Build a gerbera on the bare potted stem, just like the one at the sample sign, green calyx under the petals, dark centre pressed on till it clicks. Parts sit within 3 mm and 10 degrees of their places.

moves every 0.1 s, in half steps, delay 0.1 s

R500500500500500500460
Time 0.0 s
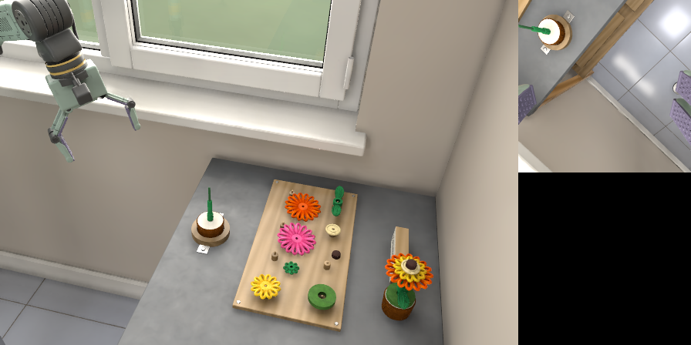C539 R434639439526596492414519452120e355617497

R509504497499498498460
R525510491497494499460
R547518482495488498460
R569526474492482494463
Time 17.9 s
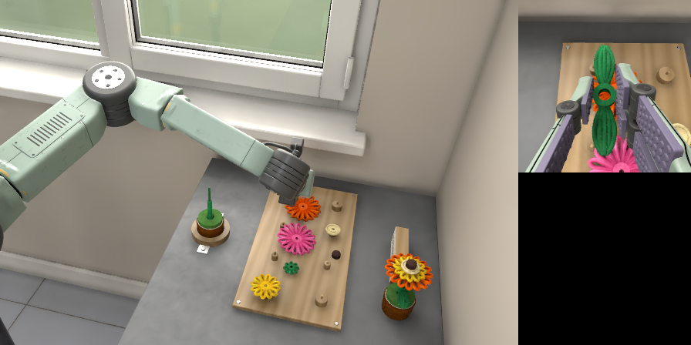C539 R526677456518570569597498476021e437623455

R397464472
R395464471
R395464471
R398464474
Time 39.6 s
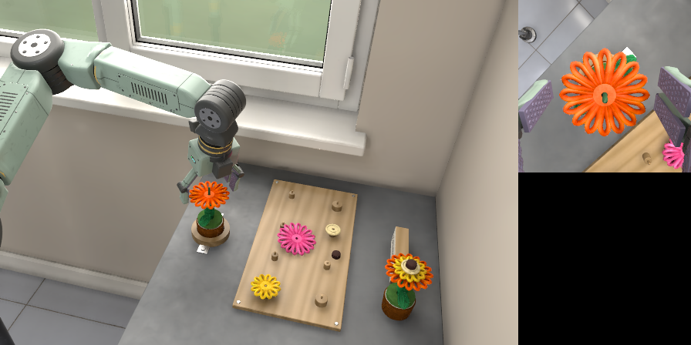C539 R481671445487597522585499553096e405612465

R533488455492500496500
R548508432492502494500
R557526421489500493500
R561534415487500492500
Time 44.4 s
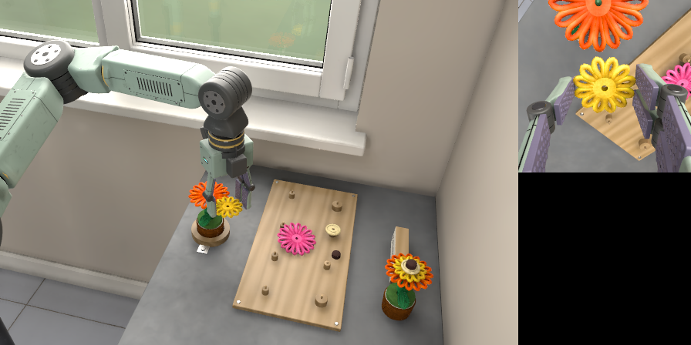C539 R491665432501600500585499552057e409618466

R456470562
R467496545
R481518526
R493524511
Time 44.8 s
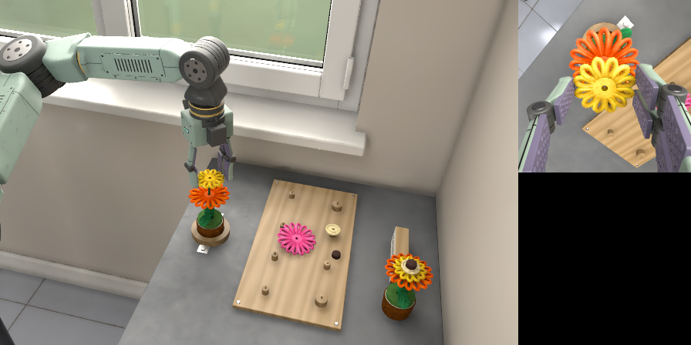C539 R482660444501600500585500552057e397617467

R499518503
hold
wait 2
R502502499
R502506499499498498500
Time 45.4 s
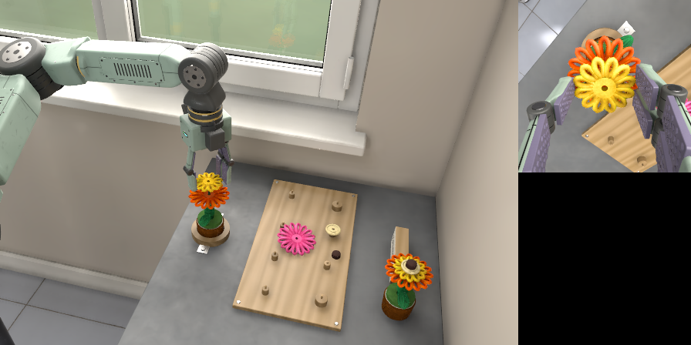C539 R482663445500600500585500552057e395618468

R500510500
R500512500
R500512500e505514502
R500510500e505514502
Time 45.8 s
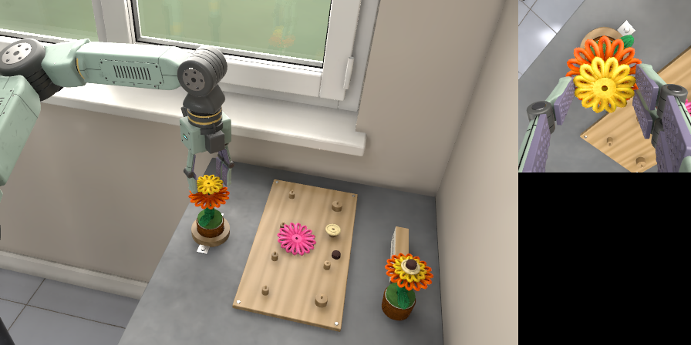C539 R482665445501600500585499553057e395619468

R500510500e503508501
R500510500e500502500
R500512500
R500512500
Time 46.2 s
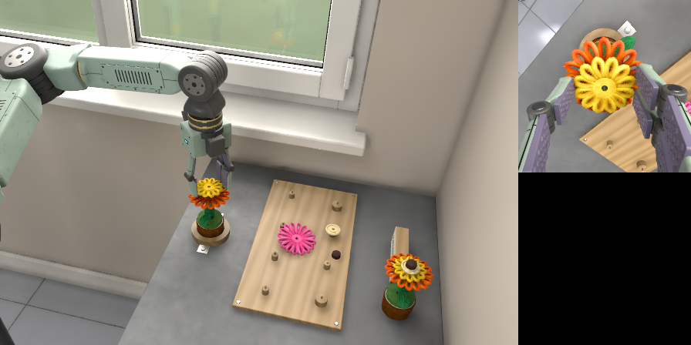C539 R482667445501600500585499553057e395621469

R500510500
R500510500
R500508500
hold
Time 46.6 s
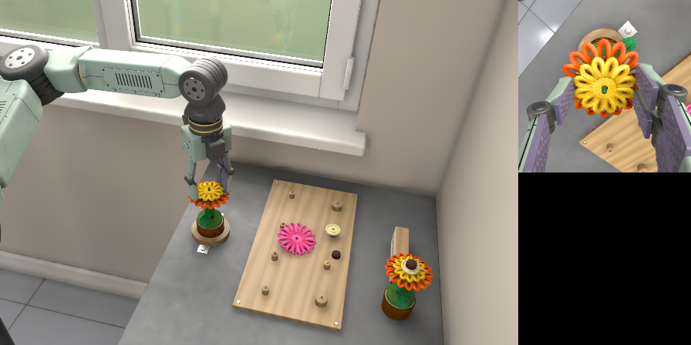C539 R482669445501600500585499553057e395622469

R500500500500500500512
hold
hold
hold
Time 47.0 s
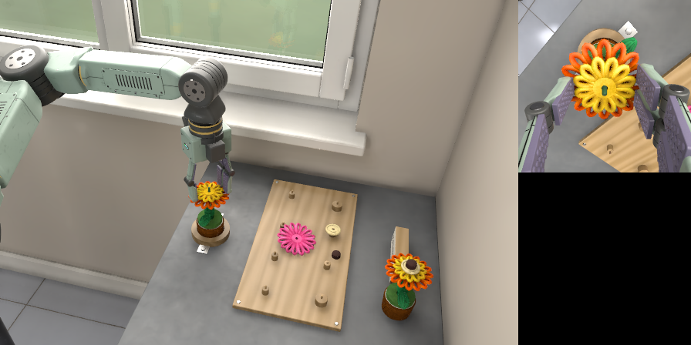C539 R482670445501600500585499553062e395622469

hold
hold
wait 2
R502486499
R504470501
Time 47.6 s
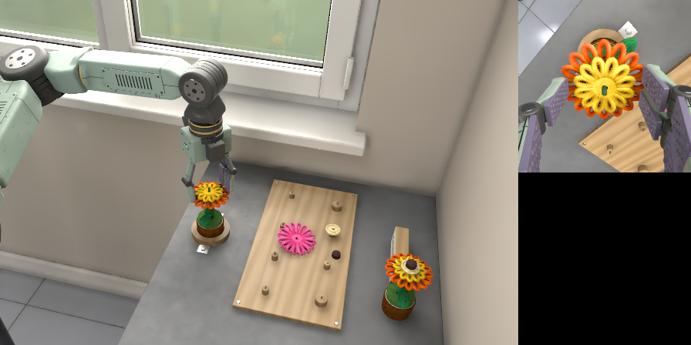C539 R482670445501600500585499553069e395622469

R517460500
R535462498501498502476
R563484497501494502500
R584510498500492500500
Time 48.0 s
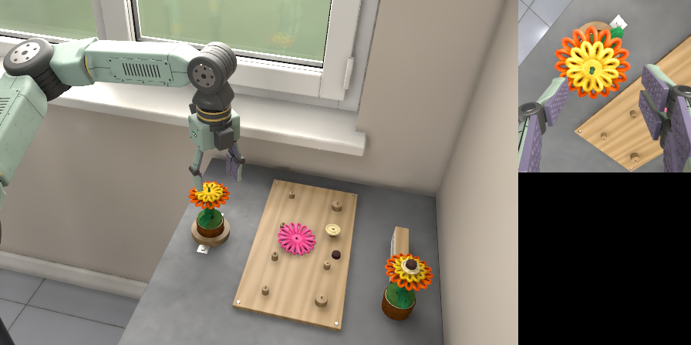C539 R487662445501600500584500554067e399618467

R597528498500492500500
R601534497500492500500
R601536497502492499500
R601536498501492497500e591526470
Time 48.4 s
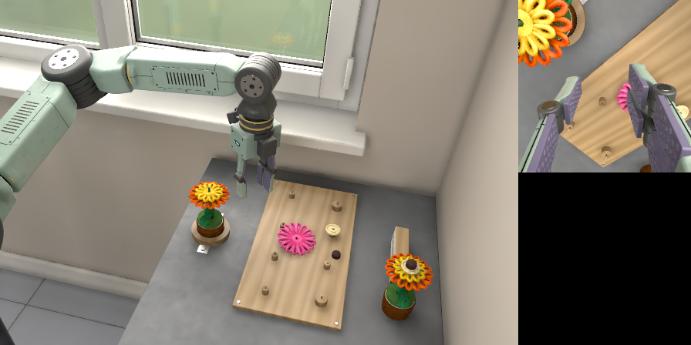C539 R508667444500600499581501559045e418619464

R601536498501492497500
R603538498501492497500
R601538497502492499500
R601536497502492499500
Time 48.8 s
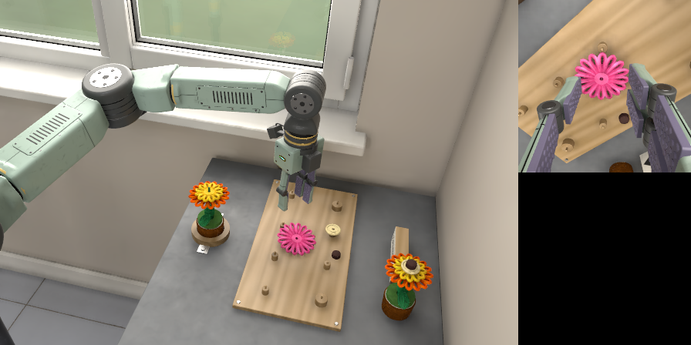C539 R529675444500600499578501563045e437624456

R595534499501494497500
R584534498501494497500
R557532499
R528528501
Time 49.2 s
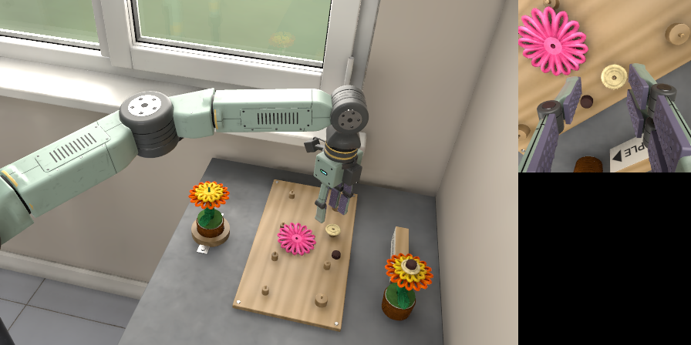C539 R547682443499600499575502567045e457629440

R510516503
hold
hold
R500514500
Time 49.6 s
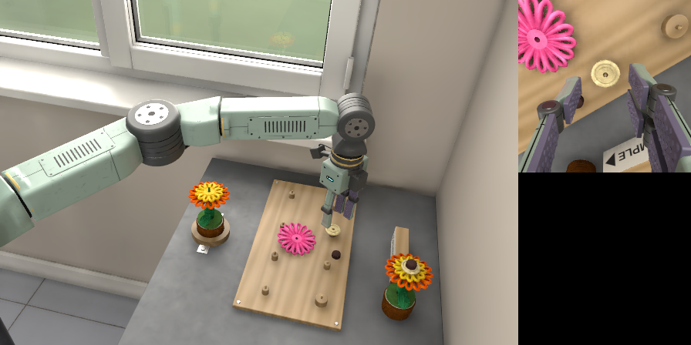C539 R549684443500600500574501567045e460631437

R502524499502498499500
R502530499
R500530500
R500528500
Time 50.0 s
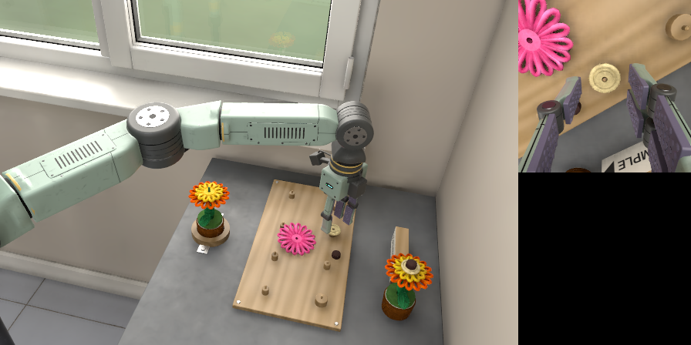C539 R550689443500600500574500567045e460632437

R500522500
R500512500
hold
hold
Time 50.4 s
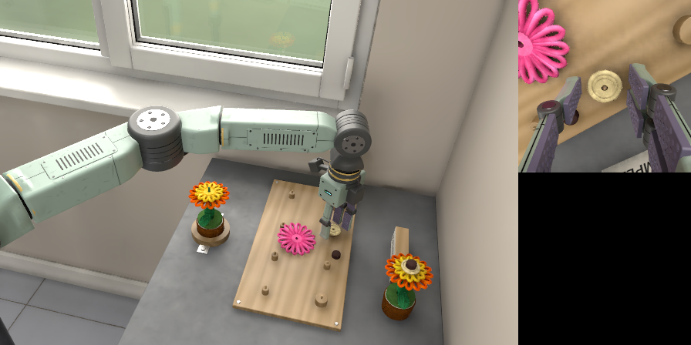C539 R550693443500600500574500567045e459635438

R500500500500500500483
hold
hold
hold
hold
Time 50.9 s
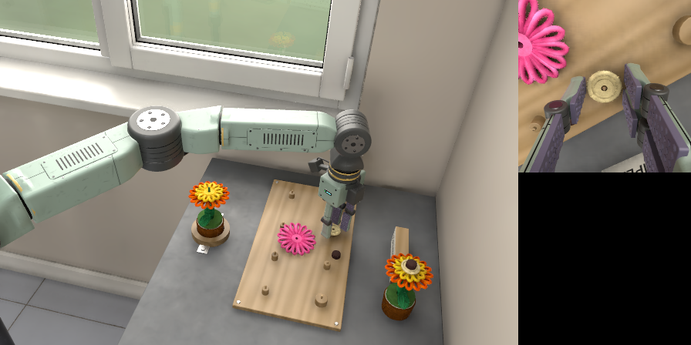C539 R550693443500600500574500567033e459635438

hold
R500500500500500500493
R500500500500500500504
hold
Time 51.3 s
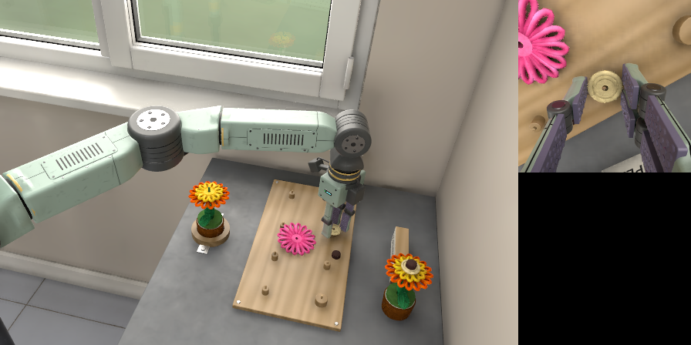C539 R550693443500600500574500567033e459635438

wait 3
R500484500
R496470499
R477458500
R452454502
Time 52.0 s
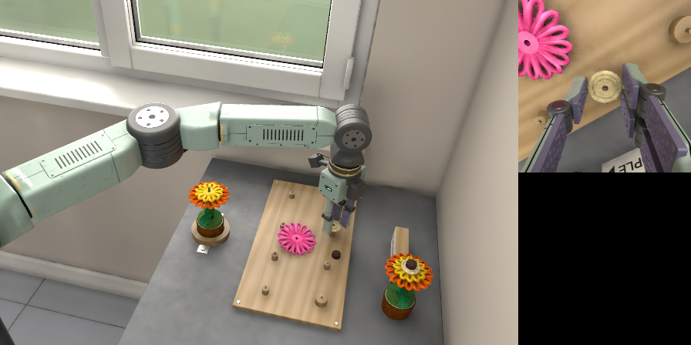C539 R549689443500600501574500567033e459633438

R427454502498502501500
R408458503498502501500
R399460503
R399460503
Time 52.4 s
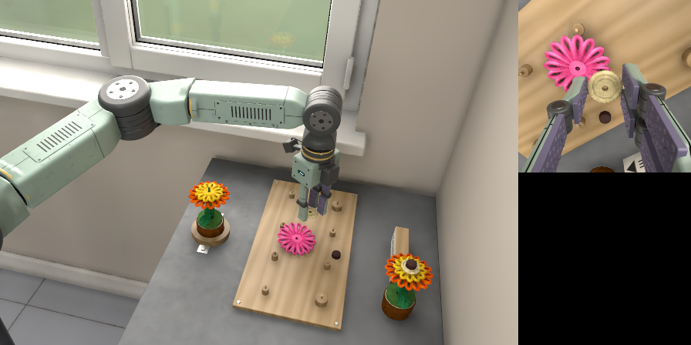C539 R533680443501600501574498567033e445627451

R399460503499502503500
R399460503e410480540
R399460503e413488535
R399460503e413484529
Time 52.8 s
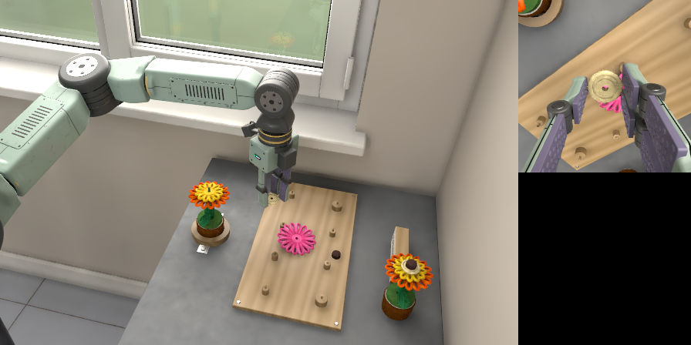C539 R512671444501600501575498566033e425621461

R399460503499502503500
R399462502
R408468503
R422476502
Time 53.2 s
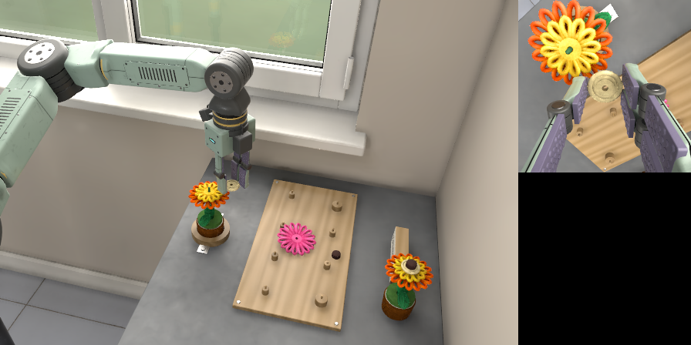C539 R491663444501600501576498565033e406618466

R449494501
R475512500
R492514501
hold
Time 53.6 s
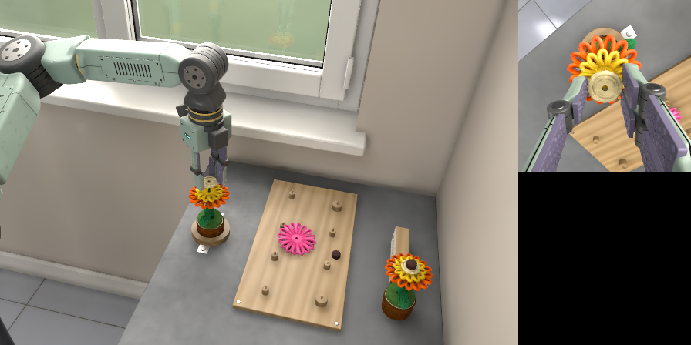C539 R482663444500600501576499565033e395617467

R500500500
hold
hold
R500506500
R501510502
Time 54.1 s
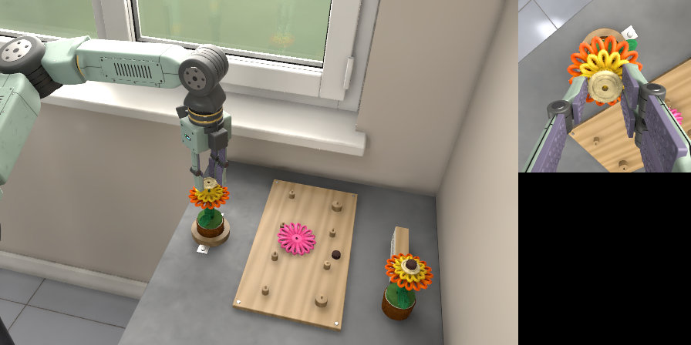C539 R482663445500600501576499565033e395617468

R501512502
R500512500
R500510500
R500510500
